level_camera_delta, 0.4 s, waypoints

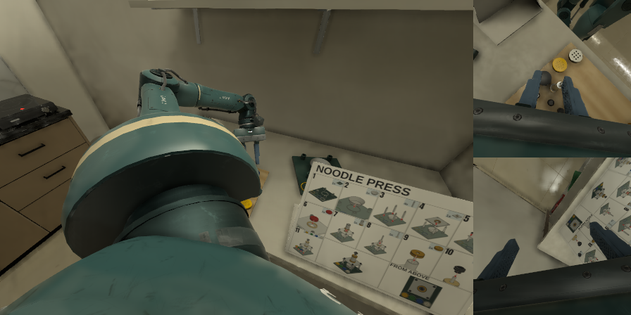R 382 227 -16, 0 100 0, -40 0 92, 110. L 54 430 460, 10 77 -63, -98 -1 -17, 32. Base. Head 66 42. Camera 589, 0 66 75, 100 0 0

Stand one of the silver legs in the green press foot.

R500500500 L476512493499509499500 B500500500
